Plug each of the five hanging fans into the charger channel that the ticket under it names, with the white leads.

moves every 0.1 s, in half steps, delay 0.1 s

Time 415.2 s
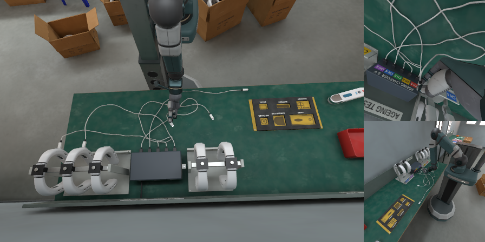C570 R480714328486508401513599506000t516536624i516556626m507545563e488593367

B539500496
B550499491
B555499492
B554498493
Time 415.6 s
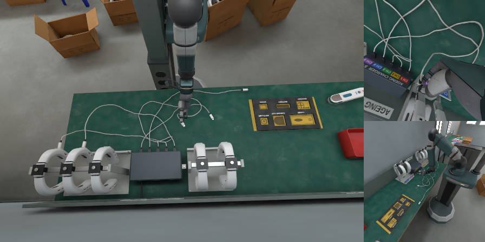C570 R496714328487507401513599506000t515536624i516556626m507545563e502593367

B547498495
B535498496
B519498498
hold
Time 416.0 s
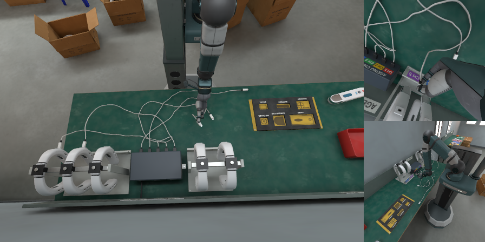C570 R516714327486507401513599506000t515536624i516556626m507545563e523593367

hold
hold
hold
R502500499500500500500
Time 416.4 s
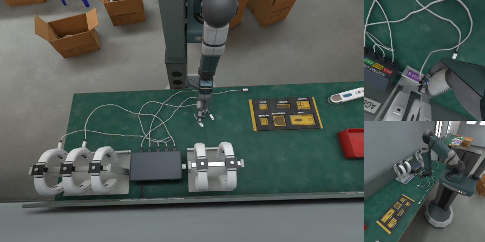C570 R515714327486508401514599506000t515536624i516556626m507545563e522593367

hold
hold
R499494498 B500500500
R491468490500502500500
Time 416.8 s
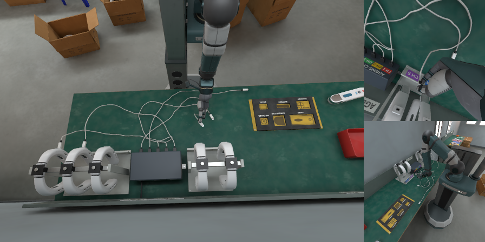C570 R516714327486508401514599506000t515536624i516556626m507545563e522593367

R483442480
R485444465501502502500
R490464453
R496484447
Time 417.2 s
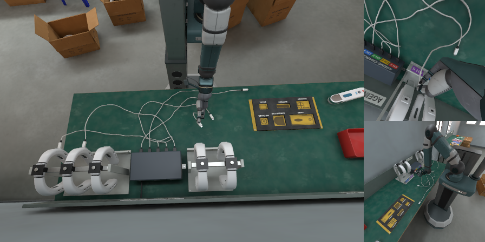C570 R513705323485508401513599506000t515536624i516556626m507545563e521584373

R498496448
R501502458
R503502468
R503500476
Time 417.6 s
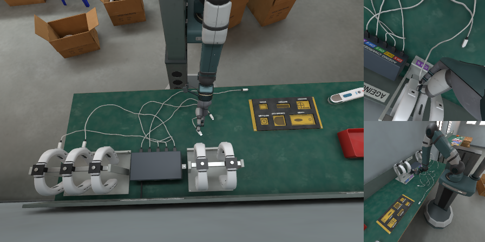C570 R513704312485508401513599506000t515536624i516556626m507545563e521583374

R501500483500500500500
R501500489
hold
hold
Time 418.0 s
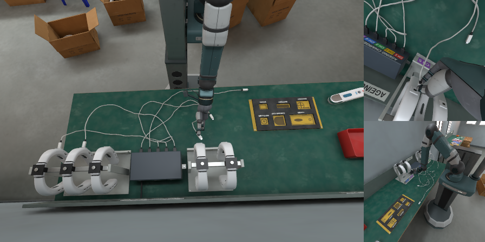C570 R513704308485508401513599506000t515536624i516556626m507545563e522583373

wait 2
R493500498
R484500497500502500500
R480502496498504501500
R480502496498504501500
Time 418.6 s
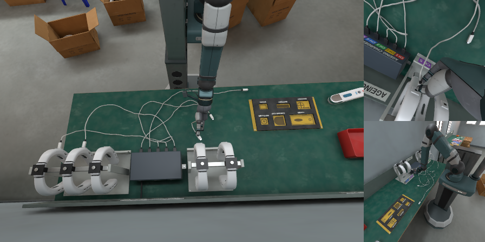C570 R511704308484507402513599505000t515536624i516556626m507545563e520584373

R482500495500504500500
R482500495500504500500
R480500496498504501500
R482500495498504501500
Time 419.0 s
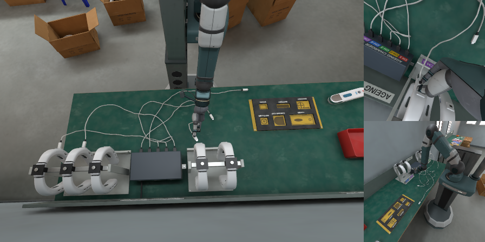C570 R508704307481507402513599505000t515536624i516556626m507545563e519584373

R489500497
Rt502510497
hold
hold
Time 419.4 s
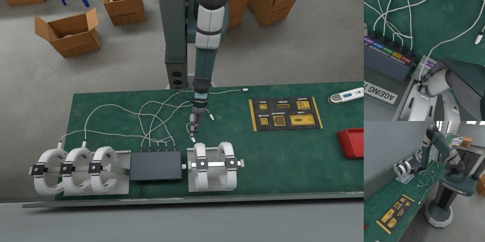C570 R505704307480506402513599504000t515536624i516556626m507545563e518585373

R500500494
R499500490
R500500487
R500500487
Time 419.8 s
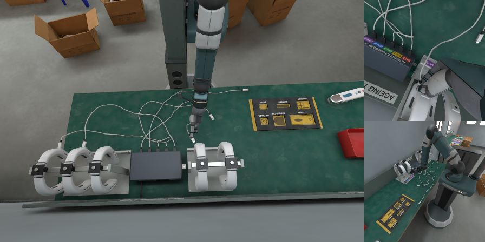C570 R505704305480506402513599503000t516536624i516556626m507545563e518585372

R501500491
R503500497
R506500498
R506500500500498500500
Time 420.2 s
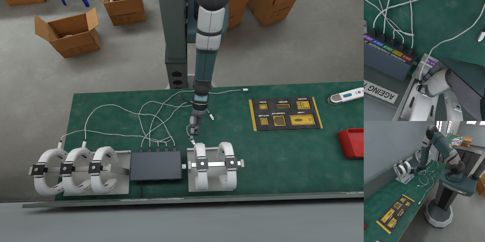C570 R505704304480506402513599504000t516536624i516556626m507545563e518585372

R507500502
R508498504
R508498504
R508500504500498500500
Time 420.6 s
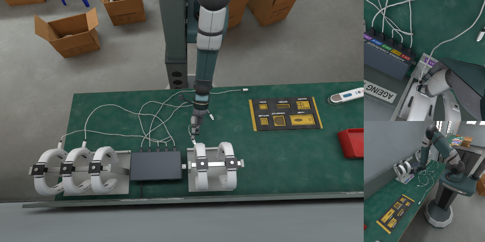C570 R507704304481506402513599504000t516536624i516556626m507545563e519585372

R507500502
R508500504
R508498504500498500500
R509498501
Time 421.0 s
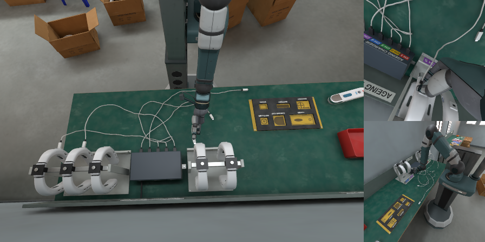C570 R508704304482506402513599504000t516536624i516556626m507545563e519585372

R509500501500498500500t500509497i502489496
R509500501
R509498501500498500500
R509498501
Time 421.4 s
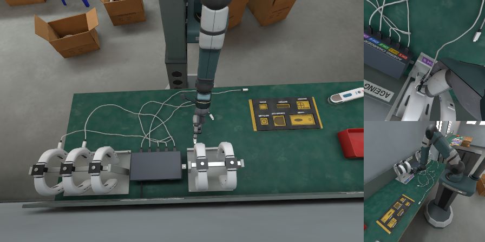C570 R509704305483506402513599504000t516536624i516555626m507545563e520585372

hold
R502500499
R497500499
R496500499
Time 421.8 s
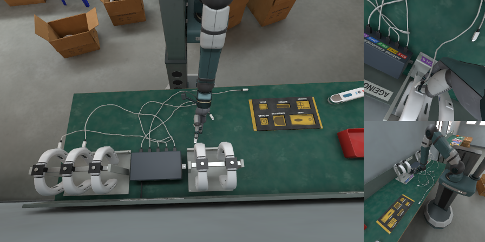C570 R510704305483506402513599504000t516535624i516555626m507545563e520585373

R494500500500502500500
R492500502
R496500508
R497498511
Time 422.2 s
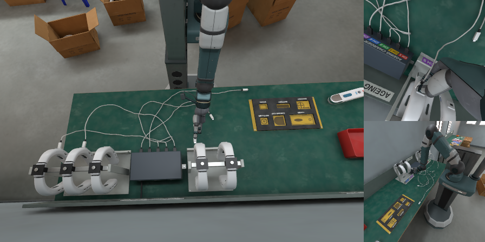C570 R509704305482506402513599504000t516535624i516555626m507545563e520585373

R500498515
R502500514
hold
hold
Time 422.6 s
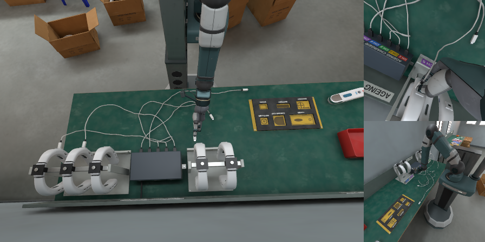C570 R509704308482506402513599504000t516535624i516555626m507545563e520584373

R501500502
hold
hold
R506500500
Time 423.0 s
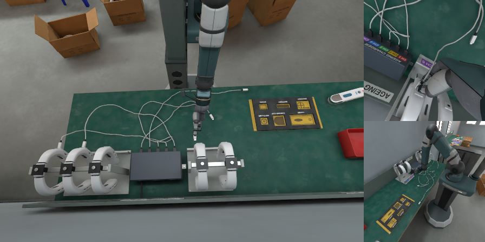C570 R509704308482506402513599504000t516535624i516555626m507545563e520584373

R511500501500498500500
R513500500
R513500500500496500500
R513500500
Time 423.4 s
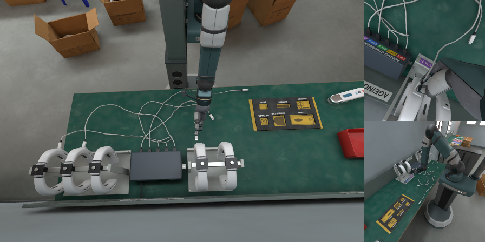C570 R511704308484506402513599504000t516535624i516555626m507545563e521584373

R511500503
R507500502500498500500
hold
R502500499
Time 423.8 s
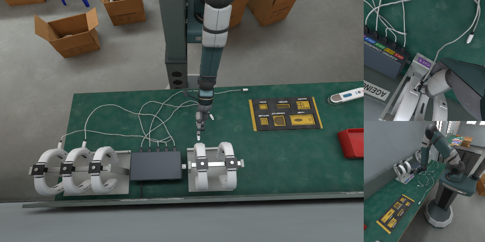C570 R513704309485506401513599504000t516535624i516555626m507545563e522584373

hold
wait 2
R499498496502500499500
R500498494504500501500
R500498492
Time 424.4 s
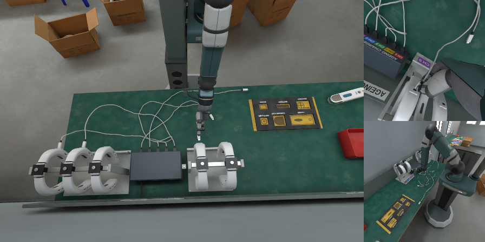C570 R513703308485507401513599505000t516535624i516555626m507545563e522583373

R500498492504498501500
R500498492
R500498494504500501500
hold
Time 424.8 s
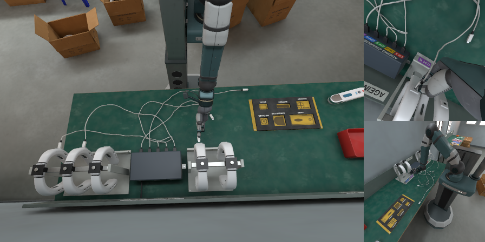C570 R513703306486510401512599508000t516535624i516555626m507545563e522583374

hold
R500500500
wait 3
R499502498
R501502496
R501500496
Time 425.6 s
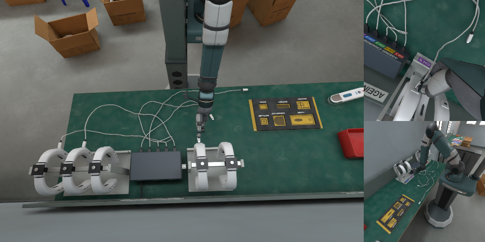C570 R513704306486511402512599509000t516535624i516555626m507545563e522583374

R501500496
R500500494
hold
Rt501512497i502488496
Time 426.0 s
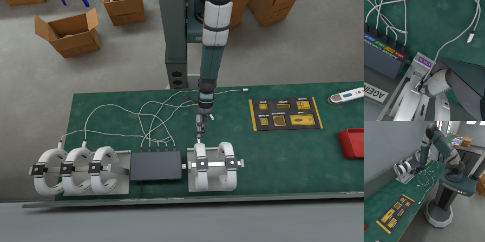C570 R513704305486511402512599509000t516536624i516555626m507545563e522583374

Rt500513496i502486495
Rt501515495i503484494
Rt501517494i503482493
Rt502522491i504477489
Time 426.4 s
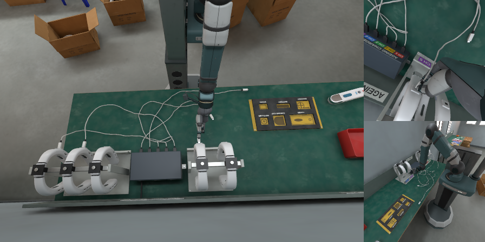C570 R513704305486511402512599509000t516536624i517555626m507545563e522583374

Rt504533484i506467481
R501498496t504534483i507466480
Ri507466480
Rt504534483
